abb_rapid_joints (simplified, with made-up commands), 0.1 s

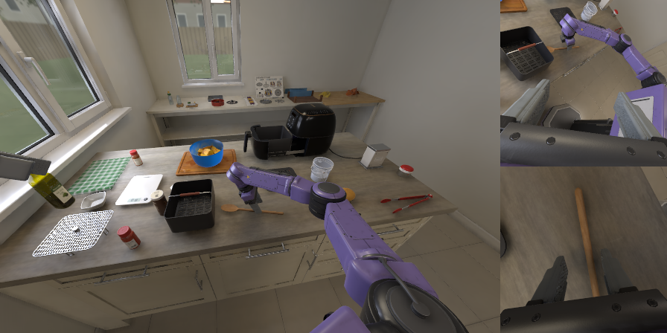R joints 76 35 93 67 23 131 108, 565 -306 35, -23 -35 -91, -83 55 0, 50. L joints 144 53 60 82 135 100 -58, 487 183 486, -2 -80 -60, -85 -31 43, 94. Torso joints 824. Base. Head -27 37. Camera 130 -41 654, 71 -36 -61, -45 -89 0
T_ROB_R: MoveAbsJ [76.2,34.6,93.3,67.2,23.1,131.5,108.2], v10, fine, tool0;
T_ROB_R: g_MoveTo 49.6;
T_ROB_L: MoveAbsJ [144.5,53.0,59.5,82.5,134.5,100.3,-58.2], v10, fine, tool0;
T_ROB_L: g_MoveTo 94.0;
Set_torso [824.2];
Set_base [0.0,0.0,0.0];
Set_head [-26.9,37.3];

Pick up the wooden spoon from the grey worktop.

T_ROB_R: MoveAbsJ [81.0,27.8,91.3,60.9,23.7,135.5,105.5], v300, fine, tool0;
T_ROB_L: MoveAbsJ [144.2,52.9,59.5,82.1,134.5,100.4,-58.5], v30, fine, tool0;
Set_base [-0.1,0.0,0.0];
